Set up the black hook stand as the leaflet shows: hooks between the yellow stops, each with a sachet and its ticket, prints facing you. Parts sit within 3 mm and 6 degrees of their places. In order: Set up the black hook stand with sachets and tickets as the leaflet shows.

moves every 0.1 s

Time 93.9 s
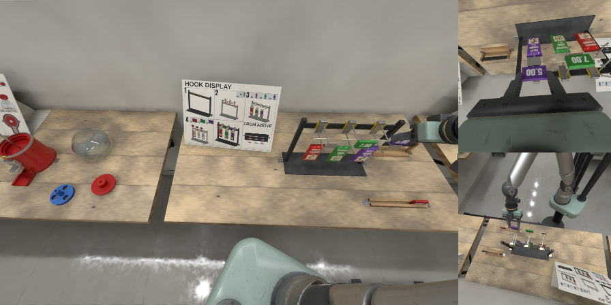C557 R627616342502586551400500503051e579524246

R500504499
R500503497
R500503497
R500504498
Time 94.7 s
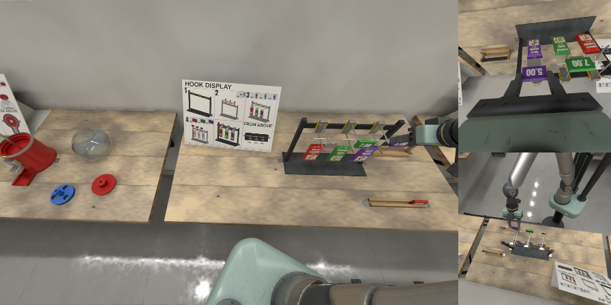C557 R627617341502586552400500503051e580524246

hold
hold
hold
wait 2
R500499499
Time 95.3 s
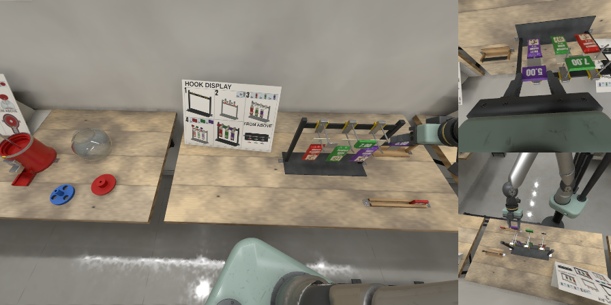C557 R627616341502586552400500503051e580524245

R500496499499500500500
R500496500
hold
hold
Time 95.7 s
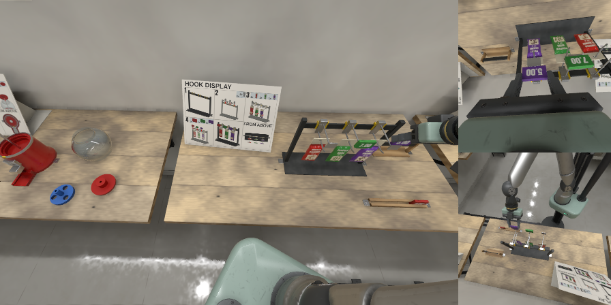C557 R627615341502586551400500503051e579524246

hold
R500500501
R500500503
R500501503
R500503502
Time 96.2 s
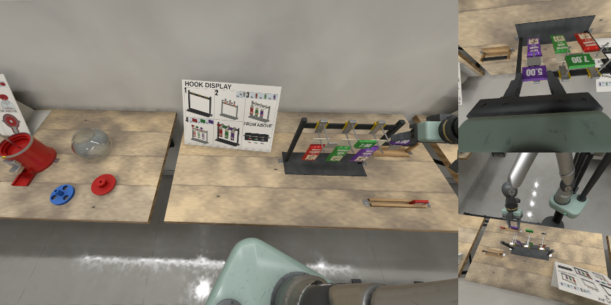C557 R627615342502586551400500503051e579524246

R500504500
R500503498
R500503497
R500504497
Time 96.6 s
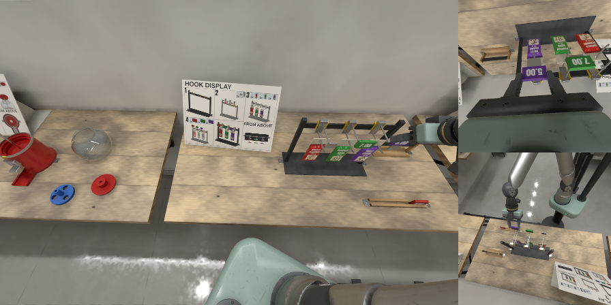C557 R627616341502586551400500503051e580524246

R500506499
R500508500
R500509501
R500500500500500500500
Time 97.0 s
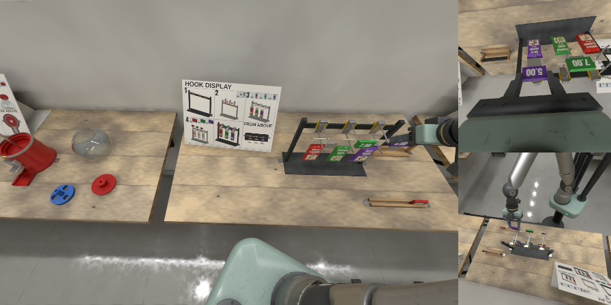C557 R627617341502586552400500503051e580524246

hold
hold
hold
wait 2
R500499499499500501500
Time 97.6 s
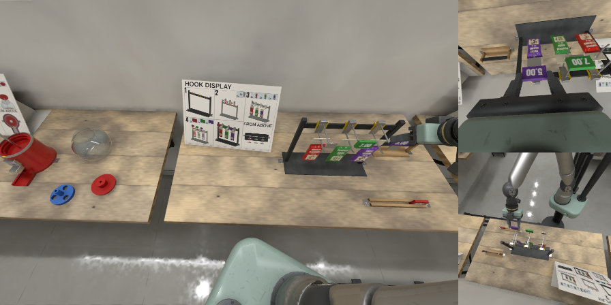C557 R627616341502586552400500503051e580524246

R500496499498500501500
R500497500
hold
hold
hold
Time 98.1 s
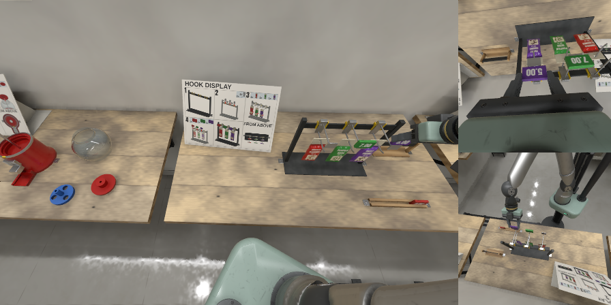C557 R627615341501586550400499503051e579524246

R500500501
R500499503501500500500
R500501504
R500503502
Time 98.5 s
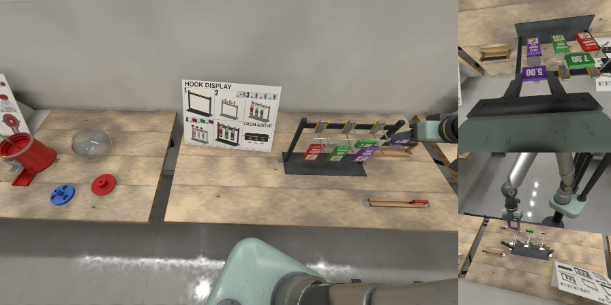C557 R627616342501586551400499503051e580524246

R500504500
R500503497
R500503496
R500504496500500500500
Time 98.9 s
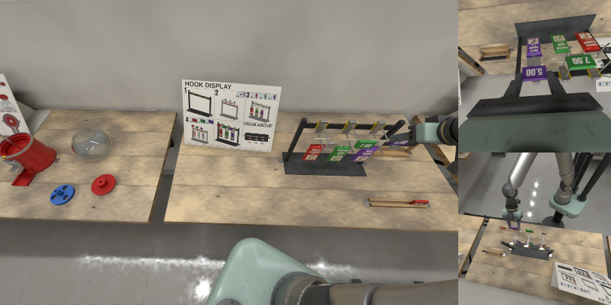C557 R627617342501585552400500503051e580525246

R500505497
R500506498
R500507499
R500507499
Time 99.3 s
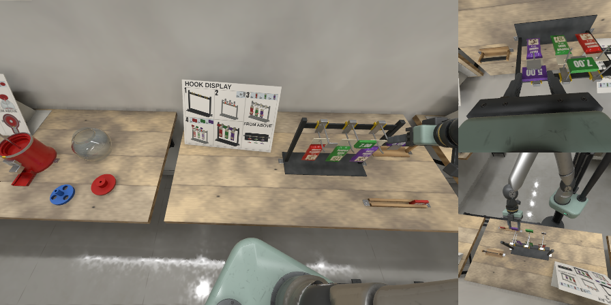C557 R627619342501585552400500503051e581525246

R500506499
R500505499
R500504499
hold
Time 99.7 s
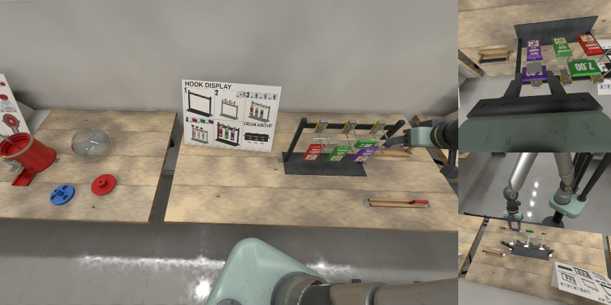C557 R627621342501585552400500503051e583526247

hold
hold
R500500499499500500515
hold
R500500499
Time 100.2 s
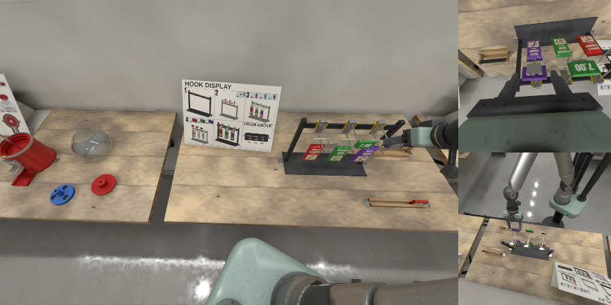C557 R627621342501586551400500503066e582526247

hold
hold
hold
R502493493
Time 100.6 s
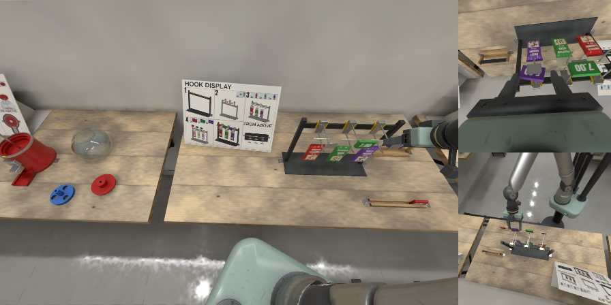C557 R627621342501586551400500503066e582526247

R505488485
R512493477
R521502474
R530511473
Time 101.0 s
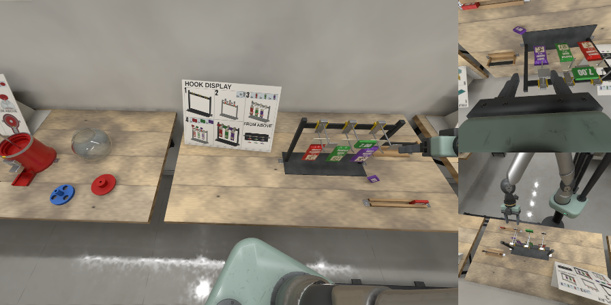C557 R635619331501586551400500503066e581525242

R534519474
R536525476
R536528479
R536530482
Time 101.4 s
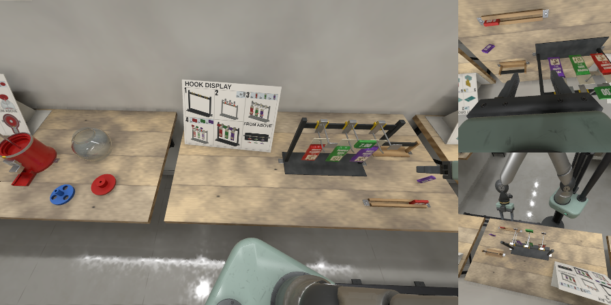C557 R651630321501586551400499503066e594531237

R535532485
R533534488
R532536490
R532538492
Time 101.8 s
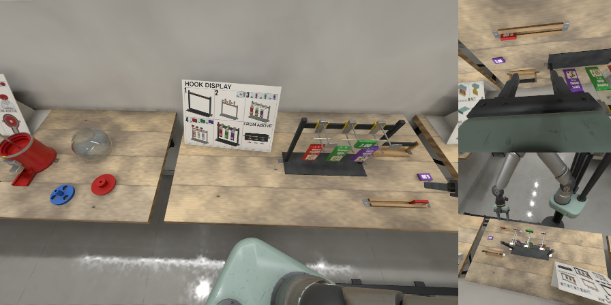C557 R664644317501586551400499503066e608543236

R531539494500500499500
R529540497
R527540500
R524541502500500500500
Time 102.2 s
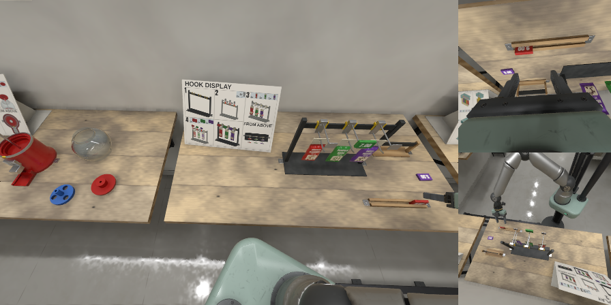C557 R678664315501586551400500503066e621558237

R520539503
R514531503
R508521503
R503510502
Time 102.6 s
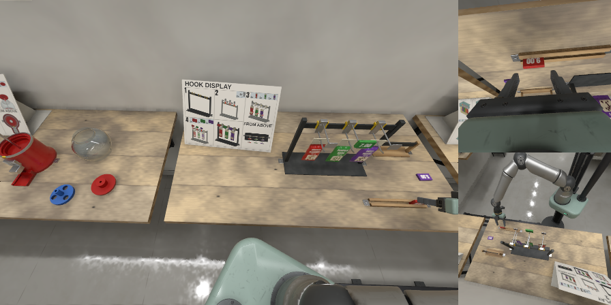C557 R684676316501586551400499502066e628571240

R500503501
R500500500
hold
R500502500
R500510502
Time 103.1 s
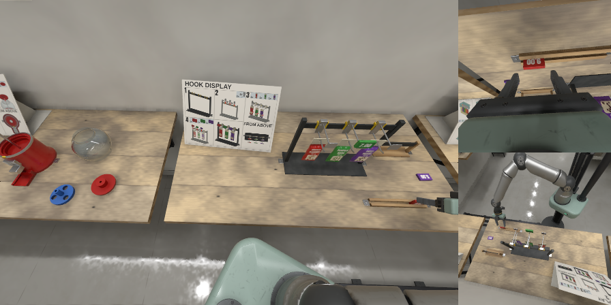C557 R684677317501586551400500503066e628572240

R500518504
R501520505
R501517504
R500510502
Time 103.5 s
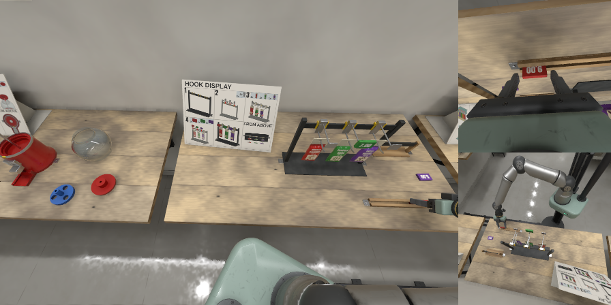C557 R684684318501586551400500502066e631578242

hold
hold
R500499500500500500474
hold
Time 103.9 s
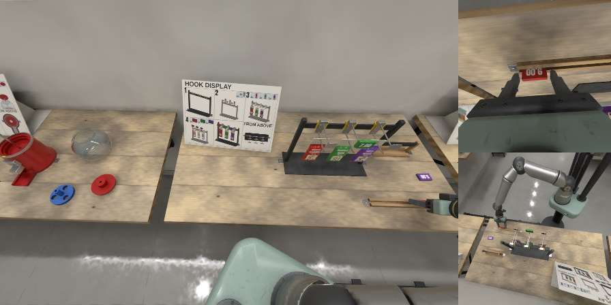C557 R684686319501586551400500502051e631578242

R500500500
hold
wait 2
R498488500
R495476500
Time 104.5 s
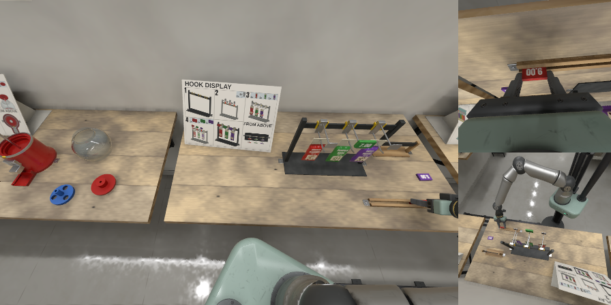C557 R684684319501586551400500503051e630577242

R484467499
R474464499
R466464500
R461467502
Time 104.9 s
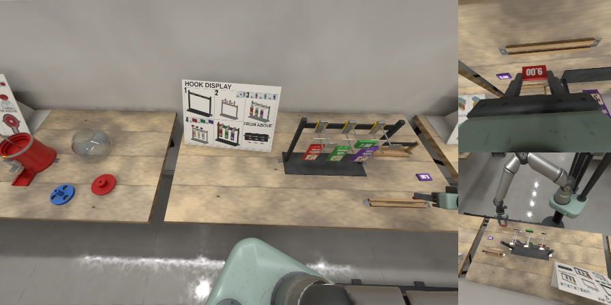C557 R673668319502586551400500503051e622561239

R460469502
R459469503501500500500
R458470504
R458472504
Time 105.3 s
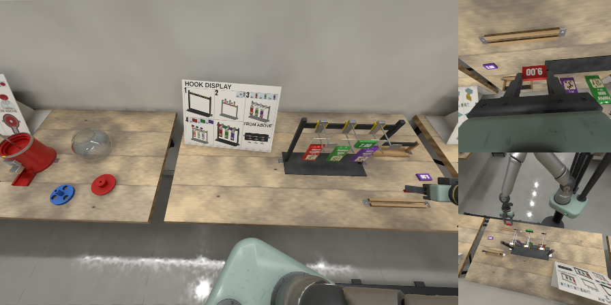C557 R655654320502585552400501503051e610545236

R458472506
R458472507501499501500
R457473507
R457473508
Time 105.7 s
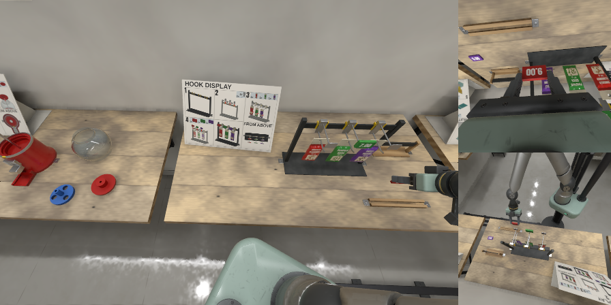C557 R636642322502585553400500503051e595532236

R457473509
R457475509
R457475510501500500500
R456475512
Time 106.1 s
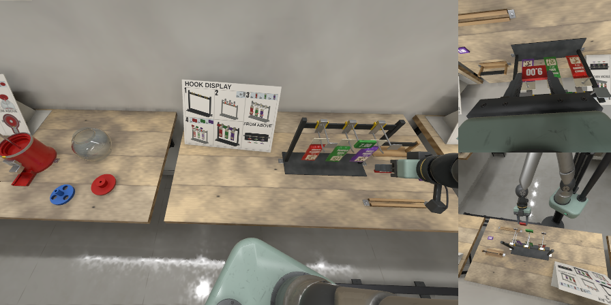C557 R616630326502585553400501503051e577523237

R456476513
R457476514501500501500
R457477515
R456480517
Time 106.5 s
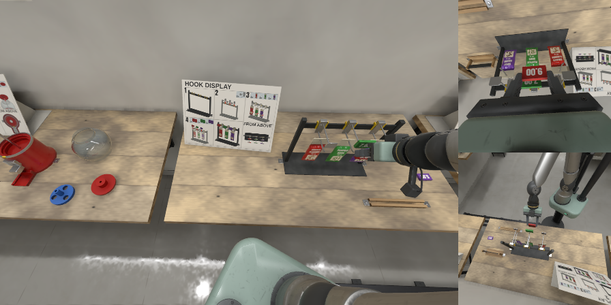C557 R596619332502584554400500503051e552517242

R457484520
R460488521
R471493518
R481498514e490502504
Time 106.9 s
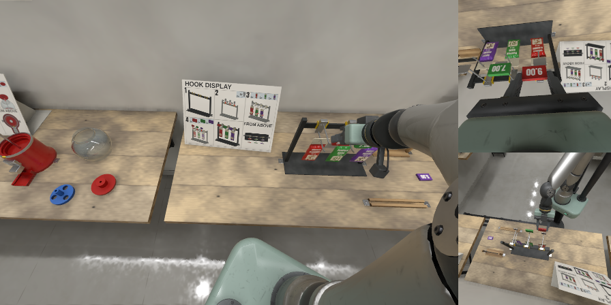C557 R580614341502584554400500503051e530517249

R491500508e496501503
hold
hold
hold
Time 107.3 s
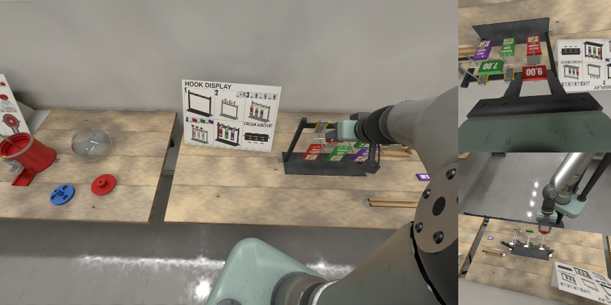C557 R577614343501584554400500503051e528518250

hold
R500501500
R500503500
R500505500
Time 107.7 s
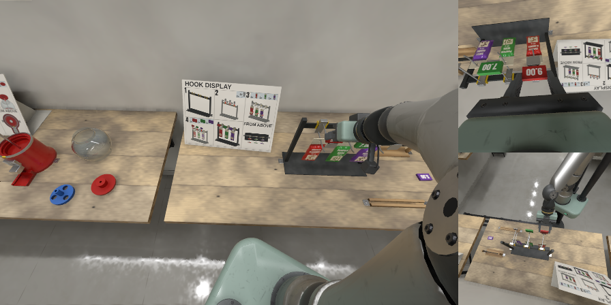C557 R577615343501584554400500503051e529518250

R501505500
R501503499
R500502497
R500503497
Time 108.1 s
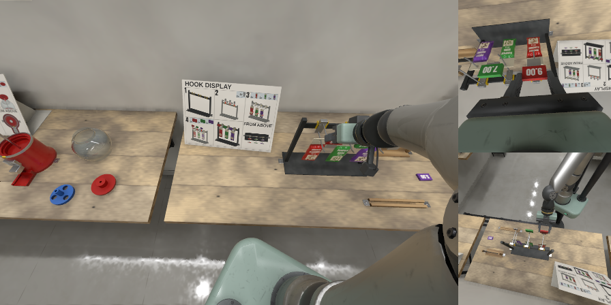C557 R577616342501584554400500503051e531517250

R500505499
R500506500
R500505501
R500505501
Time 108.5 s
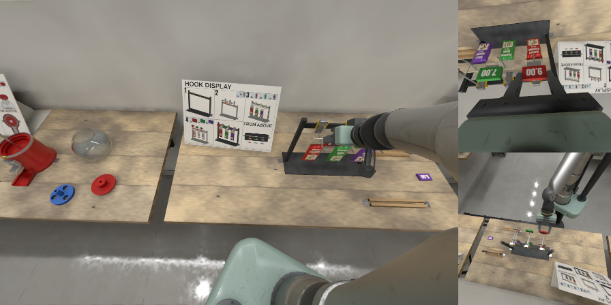C557 R577619343501584554400500503051e535517249

R500505501
R500505501
R500504501
R500502500
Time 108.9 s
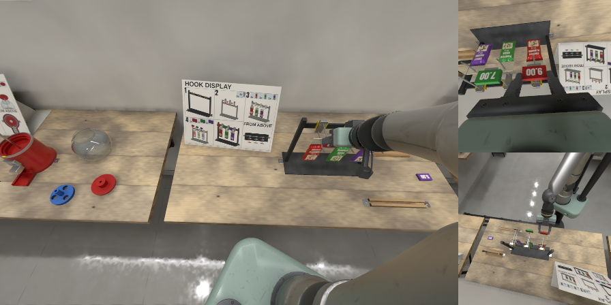C557 R577621343501584554400500503051e537517251

hold
hold
R500500500500500500515
hold
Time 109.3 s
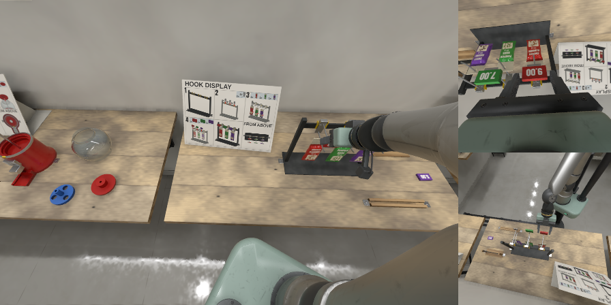C557 R577621343501584554400500503066e537517250

hold
hold
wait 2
R500495497e497499496
R500491493
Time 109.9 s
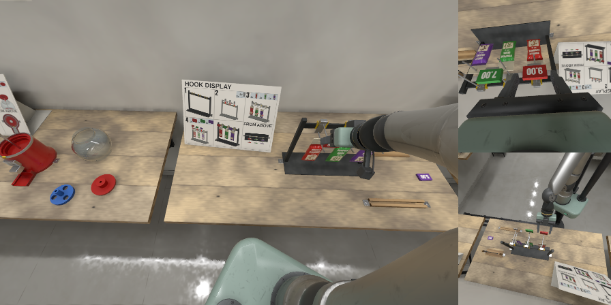C557 R577620342501584554400500503066e536517249

R499490492
R500485491
R500475489
R499472488
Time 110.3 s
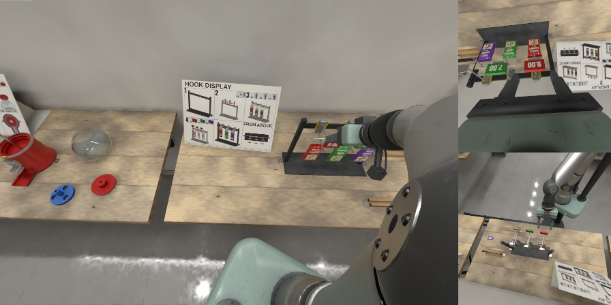C557 R577610337502584554400500503066e523518248

R499479491
R501488496
hold
R500499500
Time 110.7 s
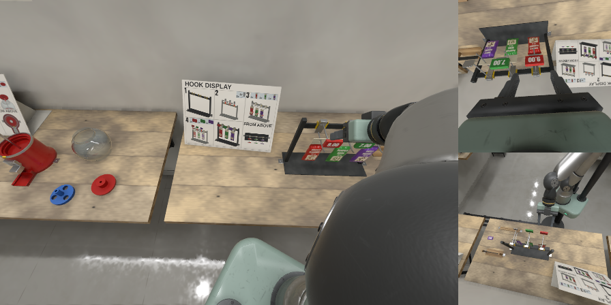C557 R577606335501584554400500503066e516520247

hold
hold
B502496500
B508485500
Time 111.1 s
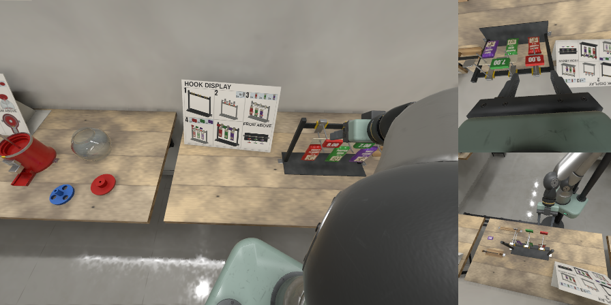C557 R577606335502584554400500503066e515520247

B515471500
B520462501
B520461501
B516468500
